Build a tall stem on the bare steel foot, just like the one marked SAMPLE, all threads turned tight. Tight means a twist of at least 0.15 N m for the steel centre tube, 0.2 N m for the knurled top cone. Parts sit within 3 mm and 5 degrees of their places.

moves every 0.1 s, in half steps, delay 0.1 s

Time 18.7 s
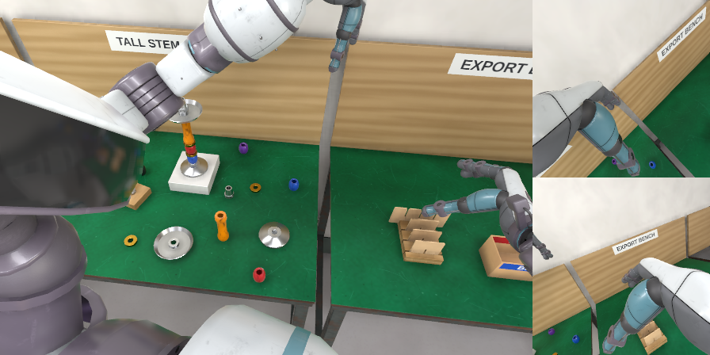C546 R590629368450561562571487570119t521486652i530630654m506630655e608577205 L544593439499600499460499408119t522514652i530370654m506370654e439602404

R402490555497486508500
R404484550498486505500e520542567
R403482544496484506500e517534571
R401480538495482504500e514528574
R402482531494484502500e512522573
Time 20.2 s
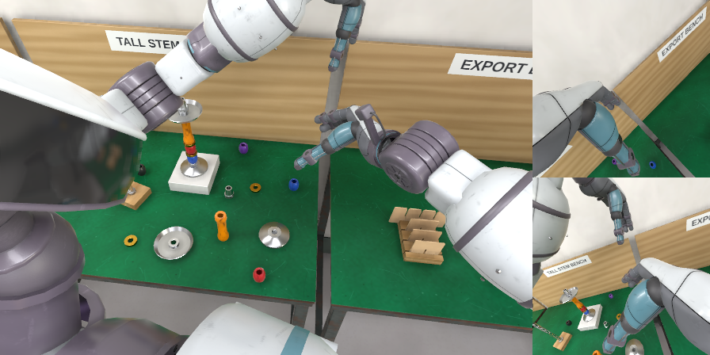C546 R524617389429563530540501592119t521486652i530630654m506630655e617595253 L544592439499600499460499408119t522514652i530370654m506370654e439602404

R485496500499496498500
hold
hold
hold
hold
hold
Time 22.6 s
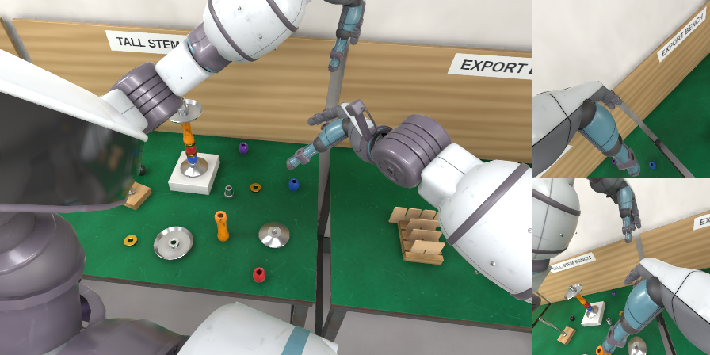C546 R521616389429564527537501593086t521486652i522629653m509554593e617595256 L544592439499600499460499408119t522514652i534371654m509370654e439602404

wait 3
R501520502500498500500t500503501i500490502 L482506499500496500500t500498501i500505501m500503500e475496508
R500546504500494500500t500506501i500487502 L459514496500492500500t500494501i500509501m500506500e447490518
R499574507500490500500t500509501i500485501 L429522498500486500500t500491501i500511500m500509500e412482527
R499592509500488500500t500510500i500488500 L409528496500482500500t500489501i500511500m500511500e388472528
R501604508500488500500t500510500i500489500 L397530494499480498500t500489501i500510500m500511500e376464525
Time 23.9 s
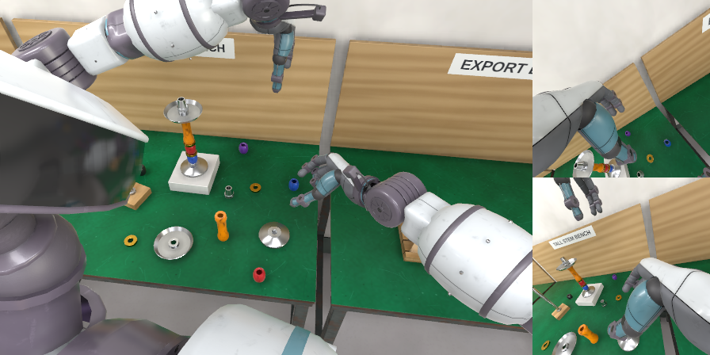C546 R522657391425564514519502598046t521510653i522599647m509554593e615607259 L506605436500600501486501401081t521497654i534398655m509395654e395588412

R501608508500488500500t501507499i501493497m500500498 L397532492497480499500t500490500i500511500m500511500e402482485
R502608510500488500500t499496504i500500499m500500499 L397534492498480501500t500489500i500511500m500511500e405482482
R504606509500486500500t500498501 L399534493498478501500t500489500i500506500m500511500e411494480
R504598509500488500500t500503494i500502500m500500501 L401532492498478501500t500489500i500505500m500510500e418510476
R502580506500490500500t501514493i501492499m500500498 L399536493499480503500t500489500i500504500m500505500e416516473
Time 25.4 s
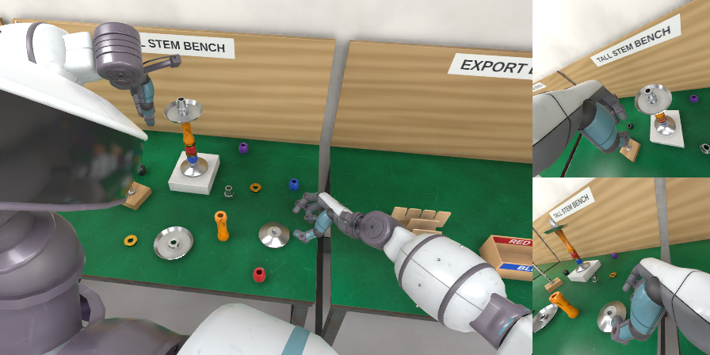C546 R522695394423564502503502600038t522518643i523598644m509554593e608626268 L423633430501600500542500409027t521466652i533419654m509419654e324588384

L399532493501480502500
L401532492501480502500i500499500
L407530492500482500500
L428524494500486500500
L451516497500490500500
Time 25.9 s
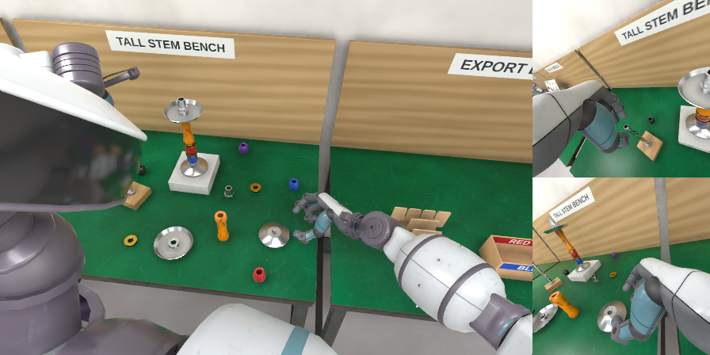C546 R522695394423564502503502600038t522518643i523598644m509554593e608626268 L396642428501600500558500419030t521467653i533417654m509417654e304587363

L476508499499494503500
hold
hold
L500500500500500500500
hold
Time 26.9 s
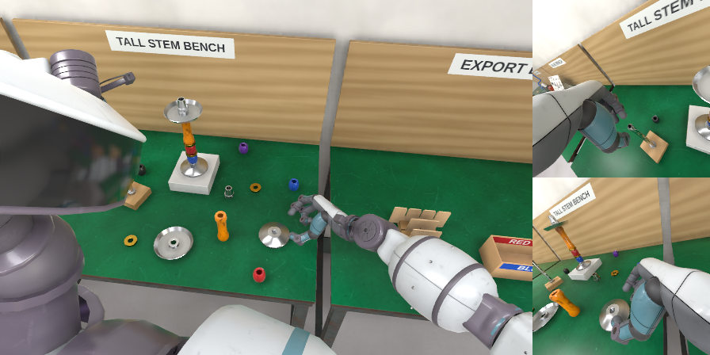C546 R517700394423564501503502600038t522518643i523598644m509554593e606628271 L396647430500600500560500420030t521467653i533417654m509417654e305588365

R455536502 L508538508
R459532500e490512526 L503530501
R473528498500500500500e492508521 L499524498e501498502
R487522499 L499518498
R496518502
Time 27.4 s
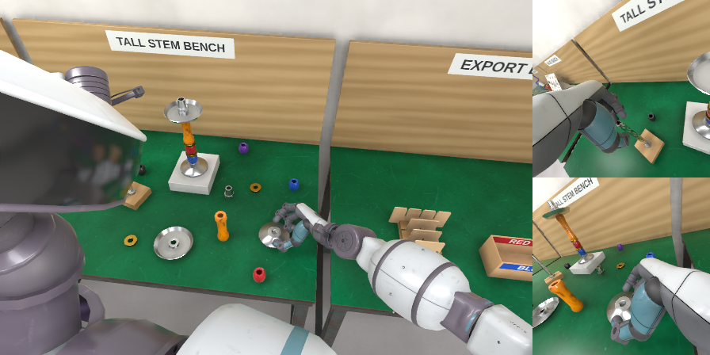C546 R508708394423564501503502600038t522518643i523598644m509554593e604632276 L397655431500600500560500420030t521467653i533417654m509417654e306590366

R498518501 L502504499
R497512499
hold
R499510498i498500501
Rt500500499
Rt500501499
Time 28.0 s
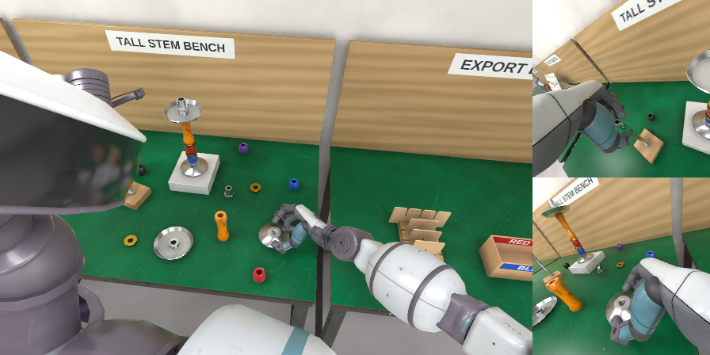C546 R508709395423564502503500600038t523517643i524597643m509554593e603633276 L397655431500600500560500420030t521467653i533417654m509417654e307590366

Ri497501501 Lt500499500i500501500m500501500
R499512498i497501501 Lt500496500i500504500m500505500
R499514498
R501516497i497501501 Lt500496500i500504500m500505500
Rt499501500 Lt500497500i500504500m500505500
Rt498501500 Lt500497500i500504500m500505500
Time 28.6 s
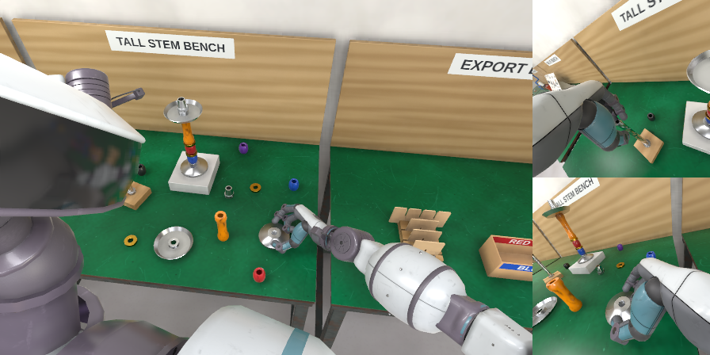C546 R508709395423564503503500600037t524518642i523597644m509554593e603634276 L397655431500600500560500420021t522463653i533421654m509422654e307590366

Ri497502501 Lt500497500i500504500m500505500
Lt500497500i500505500m500505500
Lt500497500i500505500m500505500
Ri497503501 Lt500496500i500505500m500505500
Rt497501500 Li500505500m500505500
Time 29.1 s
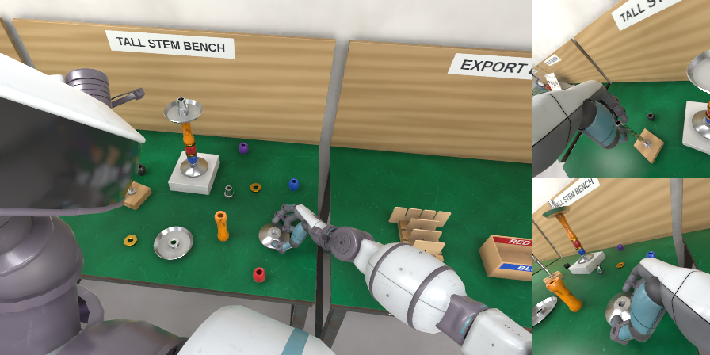C546 R508709395423564503503500600037t524518642i523597644m509554593e603634276 L397655431500600500560500420008t522458653i533429655m509431654e307590366

Lt499496500i500505500m500505500
Lt500499499i500501499m500501499
Ri497502501 Lt500494498i499502498m499502498
Lt501489496i499503498m499503497
Rt496501500 Lt501489497i499504499m499504498
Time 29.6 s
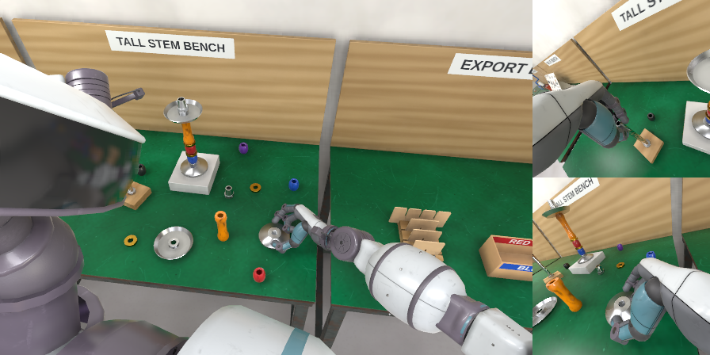C546 R508709395423564502503500600038t523518642i522599644m509554593e603634276 L397655431500600500560500420004t522456652i533431654m509433654e307590366

hold
Ri497501501 L501494502i499506498
L501490502i499507498m500504499
Rt496501500 L507484501
L514480498
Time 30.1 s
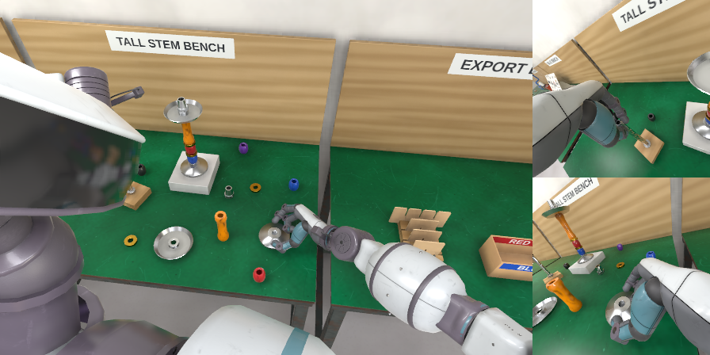C546 R508709395423564502503500600038t523518643i522599644m509554593e603634276 L397654431500600500560500420002t522455652i534431655m509434654e306590366

Ri498500500 L528474494500498500500
L539476490500496500500t501490497i498507497
Rt496501500 L555482485500496500500
Rt495501500i498499500 L566488482498496501500
L576494478498494501500e561516561
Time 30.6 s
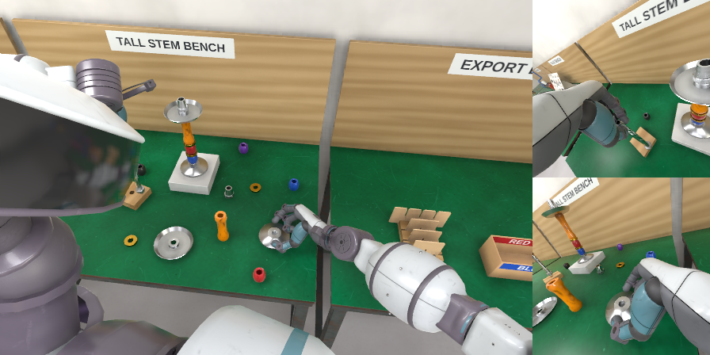C546 R508709395423564502503501600038t523519643i522599644m509554593e603634276 L407648427501600500562500422002t522455652i534431654m509435654e312591372

L576498478498494501500e565514559
Ri498498500 L549500488
L518500497
L500502500500500500500
Rt494501499
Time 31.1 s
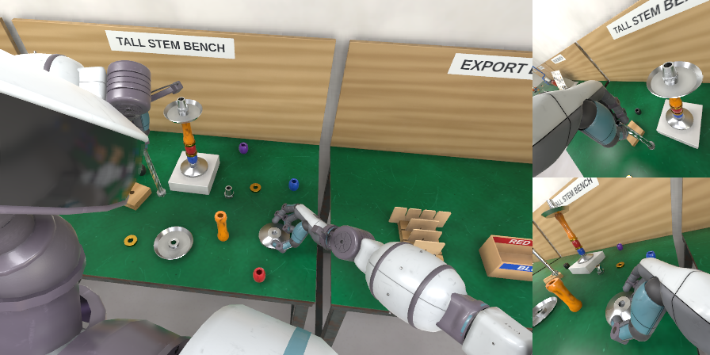C546 R508709395423564502503501600038t523518643i522599644m509554593e603634276 L419648423500600500565500424002t522455652i534431654m509435654e324594384

Ri498498500
hold
hold
Ri498497500 L502500504
L502502506
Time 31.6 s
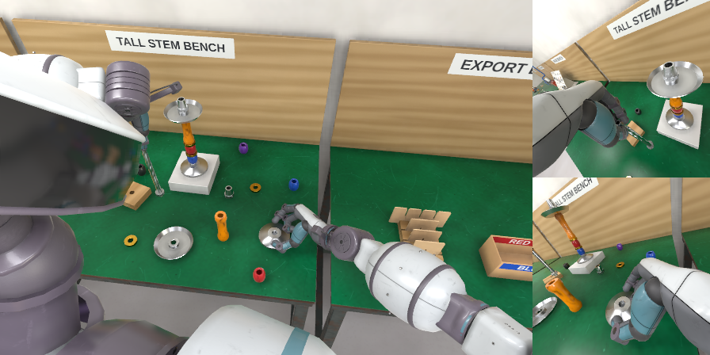C546 R508709395423564502503501600038t523518642i522599644m509554593e603634276 L419648423500600500565500424002t522455652i534431654m509435654e324594384

hold
hold
hold
L535500489500496500500
L569500479500494500500e566488552
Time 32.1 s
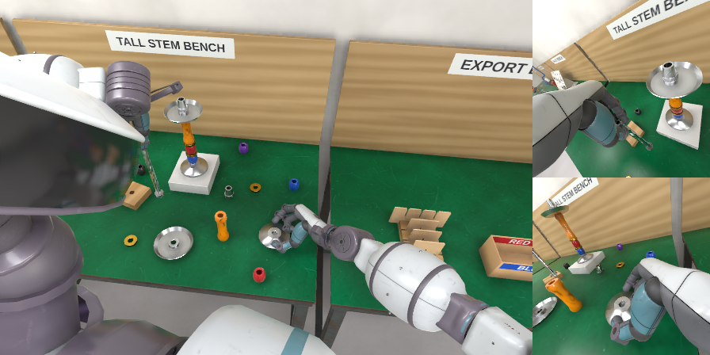C546 R508709395423564502503501600038t522518642i522599644m509554593e603634276 L421648423500600500566500425002t522455652i534431654m509435654e326595386

Ri498496500 L587500476500494500500e584460564
L586498478500494500500e587446561
Rt494502500 L583500475498494501500e589450555
L580498474498494501500e593456549
L582500473e595462544
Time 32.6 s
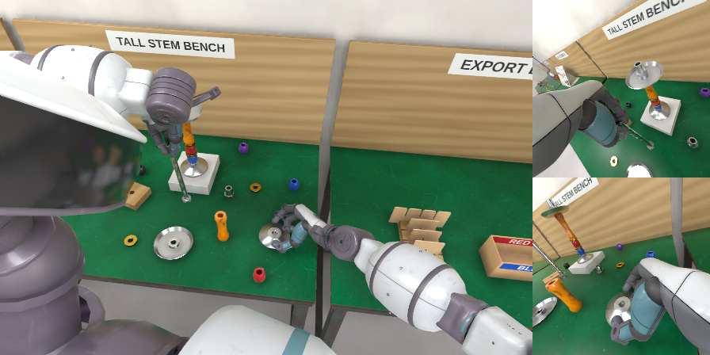C546 R508709395423564502503501600038t523518643i522598644m509554593e603633276 L444648416500600501570501428002t522455652i534431654m509435654e350584401

L583502475497496499500e595468538
L583500475497494499500e597472532
Rt494502499i498496499 L583498475500494500500e600464529
L583500475500494500500e603450523
Ri499496499 L583500475500494500500e605438516
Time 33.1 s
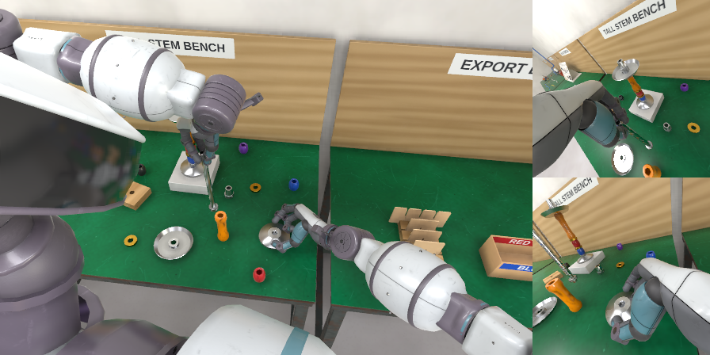C546 R508709395423564502503501600038t523518643i522598644m509554593e603633276 L464648409500600500573500431002t522455652i534431654m509435654e371577409

Ri499495499 L583498475499494498500e603432508
L580500474497494499500e605432501
L581500476498494501500e611434494
Rt494503499 L581500476500494500500e609432486
L581502476500494500500e607438480
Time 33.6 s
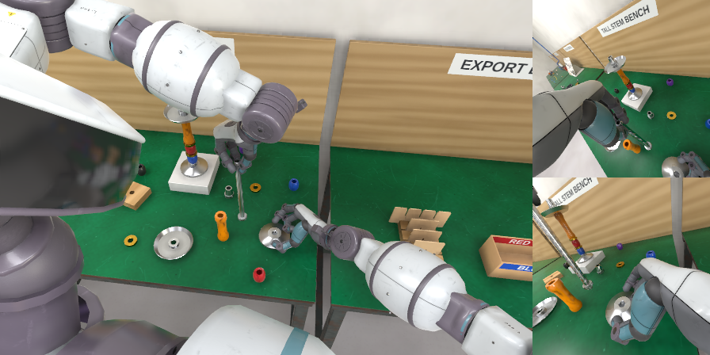C546 R508709395423564501503502600038t523518643i522599644m509554593e603633277 L485648402500600500577501436002t522455652i534431654m509435654e401559410

L577502478499494498500e604440473
Ri499495500 L567508480e588452473
Ri499494500 L559502486499496498500e569476479
Ri499494500 L545508487e550504489
L534508492t500490497i498508497m500502499e531510496
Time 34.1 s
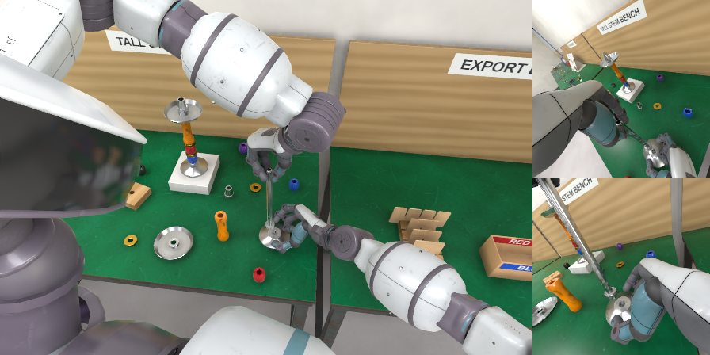C546 R508709395423564502503501600038t523518642i522599644m509554593e603633277 L504650396500600500580500440002t522455652i534431654m509435654e426546404

L520504496e522504495
L513502499
Ri499494499
hold
Ri499493499
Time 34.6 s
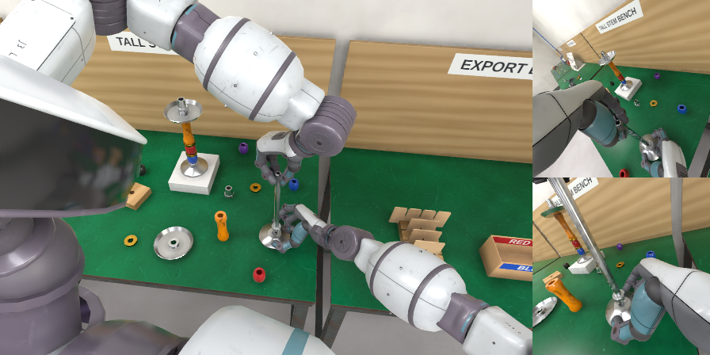C546 R508709395423564502503501600038t523518643i522598644m509554593e603633277 L508650395500600500580500440002t521455652i533431654m509435654e432547403

hold
hold
L501504502501500502500
L503508501500500504500
L503508503500500504500
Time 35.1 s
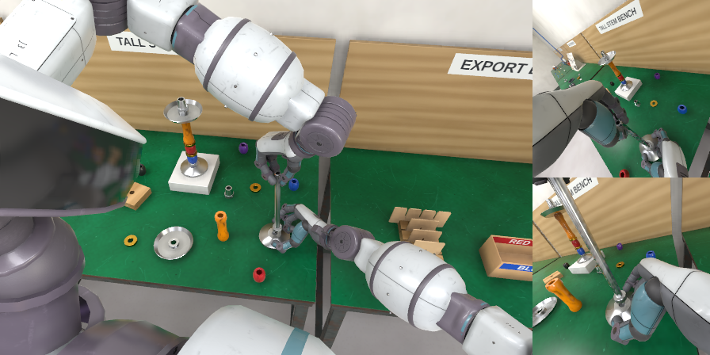C546 R508709395423564502503501600038t523518643i522598644m509554593e603633277 L508651395499600500580501440002t521455652i533431654m509435654e433548403

L503508503500500504500
L503508503500500504500
L503508501502500504500
hold
Ri499492500 L501502502501500502500
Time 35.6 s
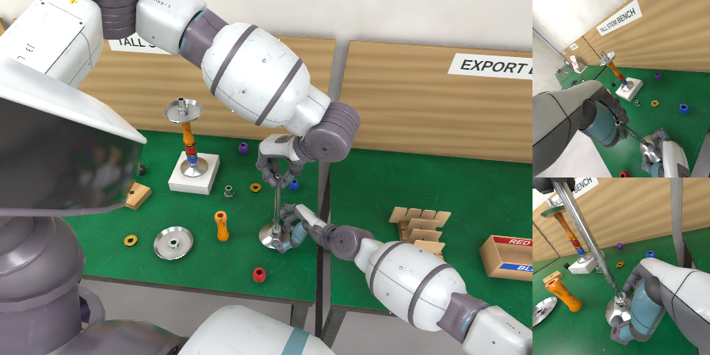C546 R508709395423564502503501600038t523518643i522598644m509554593e603633277 L508653395496600501580504440002t521455652i533431654m509435654e435549403

hold
hold
R498518496t494504499
Ri499493499
hold
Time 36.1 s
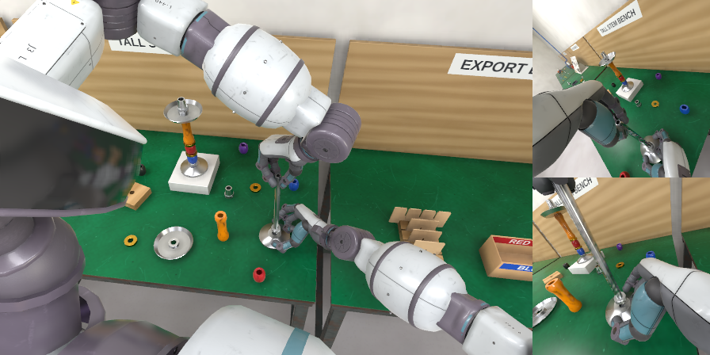C546 R508709395423564502503501600038t523518643i522598645m509554593e603633277 L508653395495600501580504440002t521455652i533431654m509435654e436549402

L501502502
Rt494504498
L501502502
L500502500
Rt494505498i499493498
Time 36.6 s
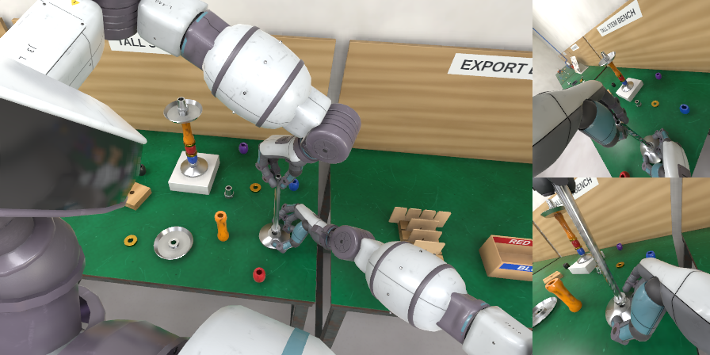C546 R508709395423564502503501600038t522518643i522598644m509554593e603633277 L508653394495600501580504440002t521455652i533431654m509435654e436549403

L501504502
L501506502
L501508502t502490497i498509497m500501500
L502508504
L502508504
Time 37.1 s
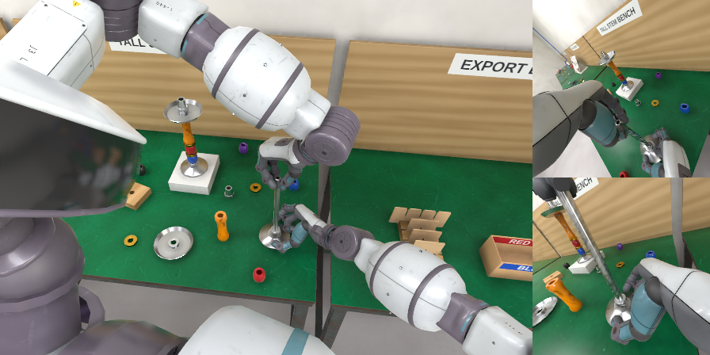C546 R508709395423564502503501600037t523518642i523598643m509554593e603633277 L508654394495600501580504440002t521455652i533431654m509435654e436550403

L501506502
Ri499493500 L502506504
hold
hold
Rt494504499i499494500 L502504504499508498500
L502504504499516498500
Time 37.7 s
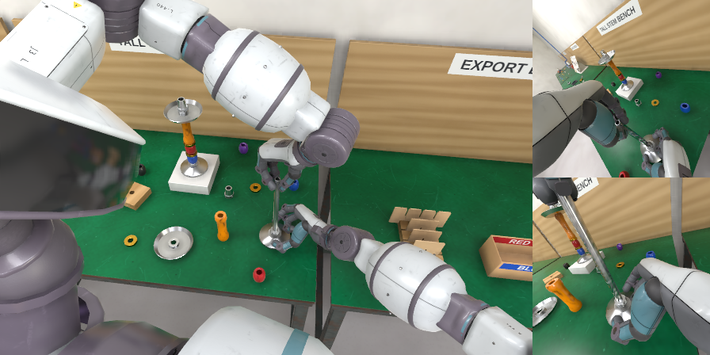C546 R508709395423564502503501600037t522518642i523597644m509554593e603634277 L508655394495600501579504439002t521455652i533431654m509435654e436550403

L503504503498530496500
L503504501498546496500e475482502
L503504501498570496500
L503504501498592496500e440466506
L502502499498602496500
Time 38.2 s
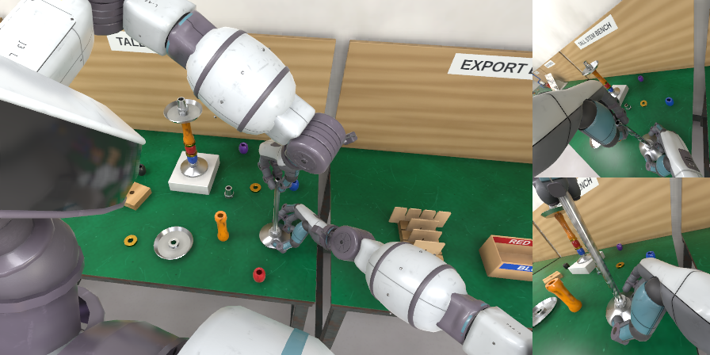C546 R508709395423564502503501600037t522518642i523597644m509554593e603633276 L508655394498600501546502411001t522455652i533431654m509435654e426545404

Ri499495500 L504502498498604496500e406478510
L502504499497602499500e399486508
L502502499497600499500e393486505
Rt495504500 L500502500499594498500e399496502
L500502500498590496500e405492497
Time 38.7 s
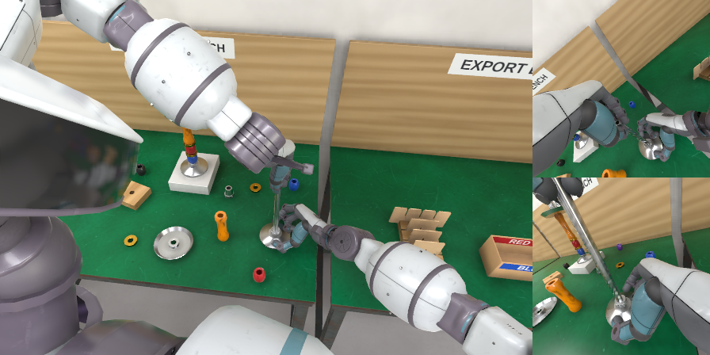C546 R508709395423564502503501600037t522518642i523597644m509554593e603634276 L507655394498600501455500411001t522454652i533431655m508435654e401540405

L503502501497588497500
Ri499497500 L501502502497584497500e447482488
L502502499497578497500
L504502498497574499500e528426468
Rt496505499i499498500 L504502498497556499500t500491498
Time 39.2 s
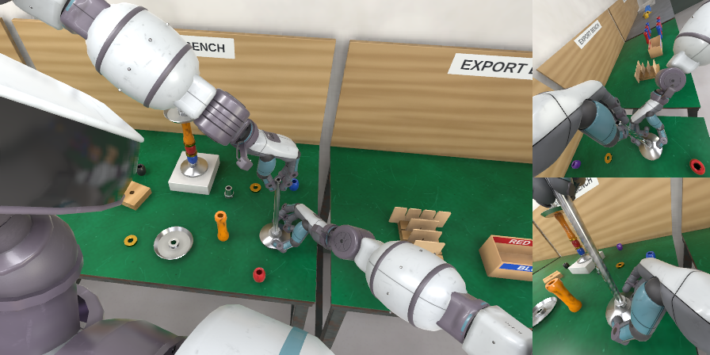C546 R508709395423564502503501600037t522518643i523596644m509554593e603633276 L507655394500600500405500468001t522454652i533431654m508436654e393529400

L504502500497530499500t500490497i499506498m500503498e540450476
Ri498499500 L502502499497516499500e527476486
L500502500498512501500e525478487
Ri498499501 L502502499498512501500e529474486
L504500500500510500500e520486491
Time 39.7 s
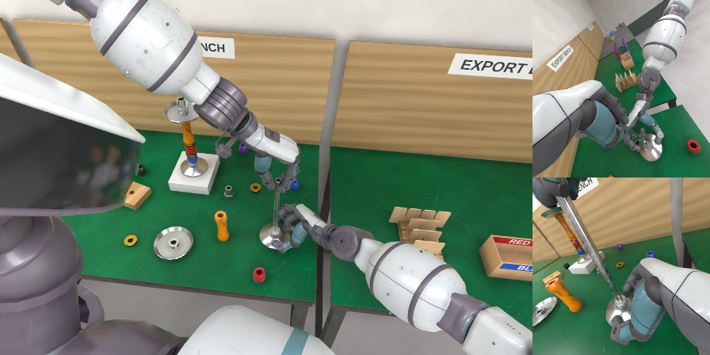C546 R508709395423564502503501600037t522518642i523597643m509554593e603633276 L507655394500600500400500494000t522455653i533431655m508436653e401520395

L504502500500510500500e498510505
Ri498500501 L504502498498512501500e482524514
L504502498498512501500
L504502498498512501500
L502500499498512501500
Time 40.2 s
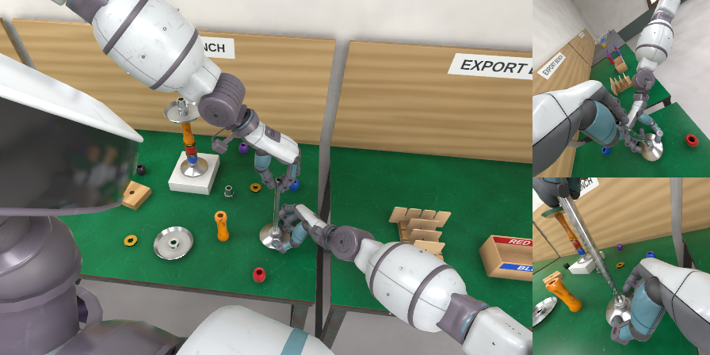C546 R508709395423564502503501600037t522518642i523597644m509554593e603633276 L507655394500600500400500505001t522455653i533432655m508436653e394528400

Ri498501501 L502500499498512501500
L504502498500512500500
Rt496505500 L504502500500522500500
L503502501498538501500
Ri498501500 L499502503498548501500e464614527
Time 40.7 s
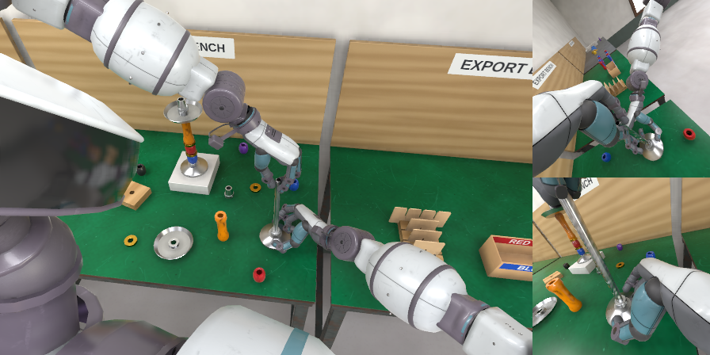C546 R508709394423564502503500600037t522519642i523597644m509554593e603633276 L508655394501600501402500522001t522455653i533432654m508436653e382549406

Ri498501500 L501502502498554501500
Rt495504500 L502502499499568503500e517588519
L503502501499580503500
Rt495503500i498501501 L503504501499590503500e564564516
L501504502499596503500e584544512
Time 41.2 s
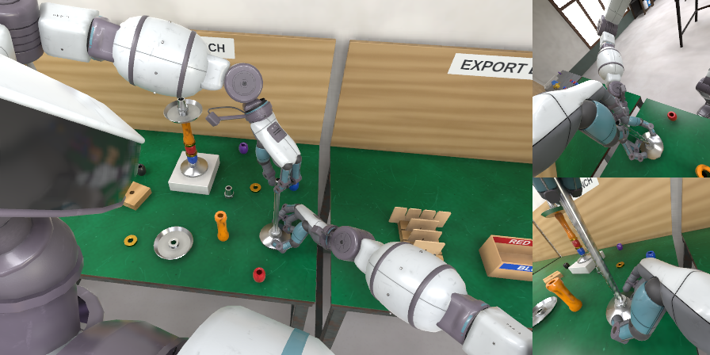C546 R508709395423564502503501600036t523519643i523598644m509554593e603633276 L507655394501600501433500575001t523455653i533431655m508436653e387570411

L502502499499600503500
L502502499500602504500e608518504
L502504499500604504500e615506499
Rt494502500 L503502501502606504500e610496492
L503502501502606504500
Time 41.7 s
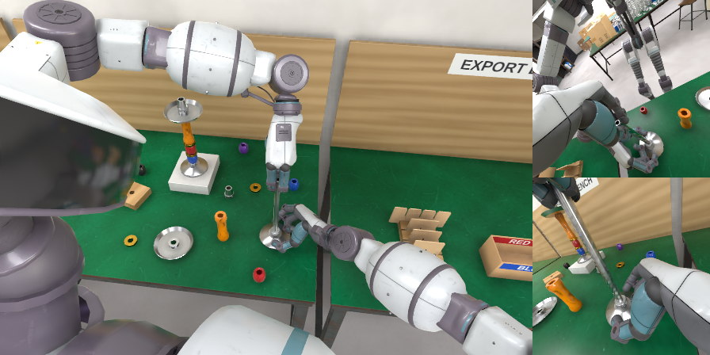C546 R508709395423564502503501600037t523519643i522598644m509554593e603633276 L508655394502600500511500599000t523455653i533431655m508436653e407575412

L502504499504604505500e594488486
Rt494502499 L502504499504604505500
L502502499503604503500e564476486
Rt494501499 L503502501503604503500
L501502502503592503500e536476489
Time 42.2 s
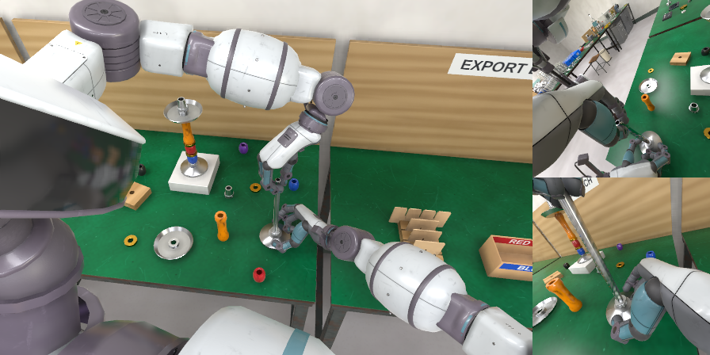C546 R508709395423564502503501600037t523519642i522598644m509554593e603633277 L508655394502600499592499538000t523454652i534431655m508436653e430571408

L501500502503554503500
Rt494501500 L501498502
L501496502
L501494502
hold
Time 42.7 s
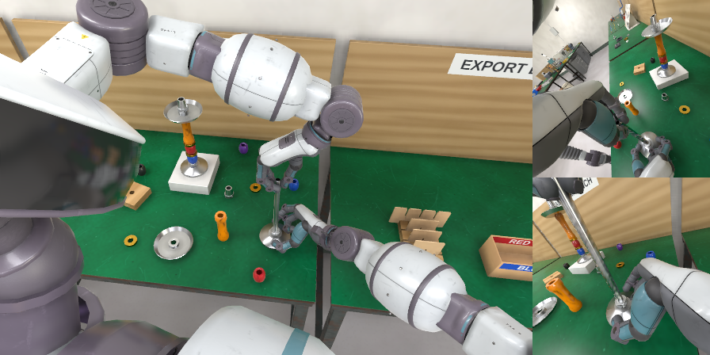C546 R508709395423564502503501600037t523519642i522598644m509554593e603633276 L508655394500600500600500506000t523454652i534431655m508436653e432569408

hold
Lt499494498i499505498m500502499
L501498502500498500500t500499500i500501500m500501500
Rt493501500 L499498503500492500500t500501500i500499500m500499500
Ri498501500 L499498503500480500500
L500502504500446500500t500501500i499499500m500499500e491512504
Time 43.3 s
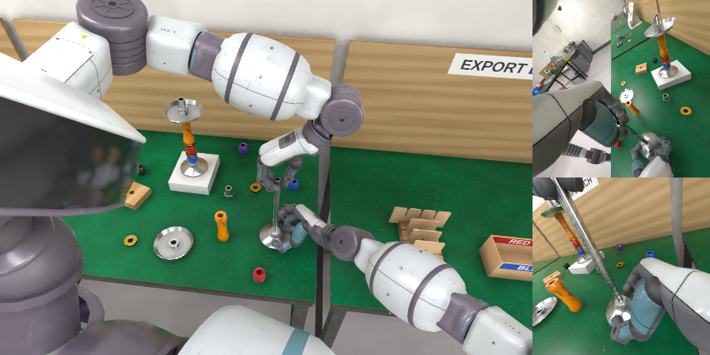C546 R508709395423564502503501600037t523519642i522598644m509554593e603633277 L508654394501600500599499513004t523456653i534429655m508435654e431569408

Rt493500500 L500504504498412501500m500499500
L500504504497396499500t500503500i500496500m500496500e457524512
L498506505497394499500t500508500i500490500m500488500e443518514
L497504503497392499500t499512500i500489499m500483500
Rt493500500 L496506502497392499500t499508500i500493499e410516515
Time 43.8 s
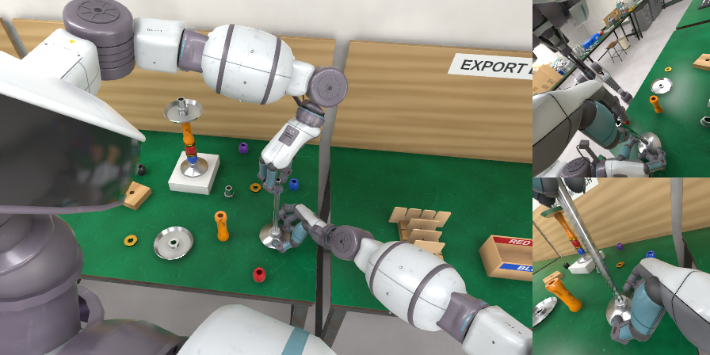C546 R508709395423564502503501600037t523519642i522598644m509554593e603633277 L508655394500600501559499581017t523461653i534422655m508427654e424573410

L497502503497392497500t499502500i500498499m500495500e403504511
Rt493499501i498500501 L499502503497392497500i500501500m501500501
L498502501497394497500e390494502
Ri498499501 L498502501498396496500
Ri498500500 L500500500498398496500e400468491
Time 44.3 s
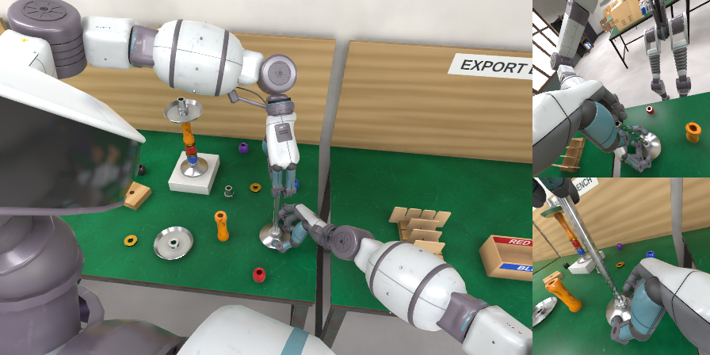C546 R508709395423564502503501600038t523518643i522598644m509554593e603633277 L507655394498600501456498590027t522466653i533419654m509418655e393572412

Rt493500500i498500500 L500502500498404496500e418454487
L500500500498414496500e441438484
L502500499500424496500
L502500499500438496500e488416481
Rt493500499 L501502497498456496500
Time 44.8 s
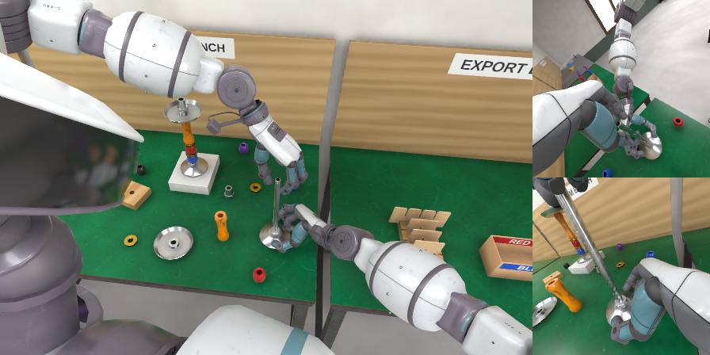C546 R508709395423564502503501600038t523518643i522598644m509554593e603633277 L507655394499600500406499535027t522466653i533419654m509418655e381554408

L500502500499468498500
Ri498499500 L501502502500472500500e531422480
L503502501500472500500
L503502501502470499500e554404468
Rt493501500 L500502500500472500500e543428473
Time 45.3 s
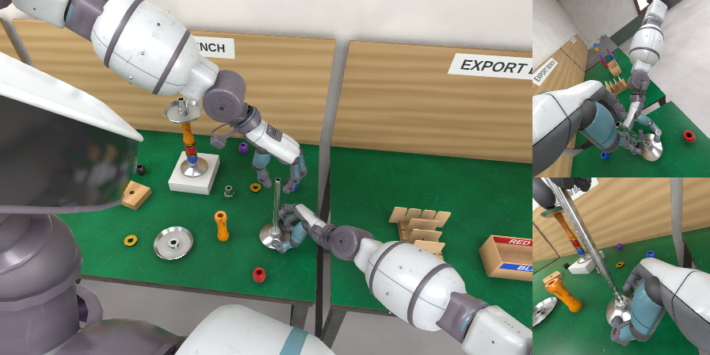C546 R508709395423564502503501600039t522517642i522598644m509554593e603633277 L508655394500600500400500506027t522466653i533419654m509418655e390533402

L499500498498474501500e515476489
L500502500500474500500
Rt493501500 L500504504500474500500e457562523
Ri498498500 L501500506500474500500
L502500504500476500500
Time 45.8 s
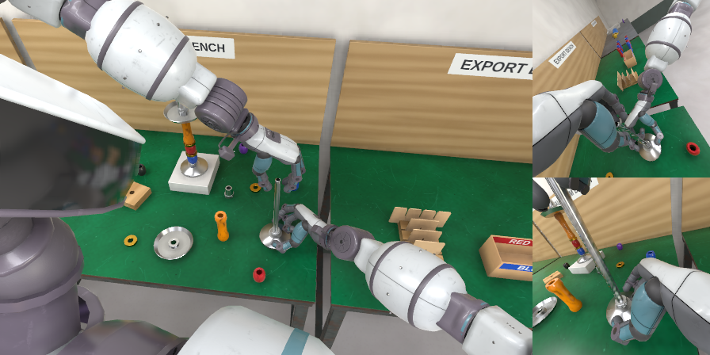C546 R508709395423564502503501600038t522518643i522598644m509554593e603633277 L507655394500600500402500482027t522466653i533419654m509418655e386538403

L503502501500474500500
Rt494502499 L503504501500454500500
L503502501500430500500e505556517
L501502502500418500500e535542515
Ri499498500 L505502502502414499500e560522513
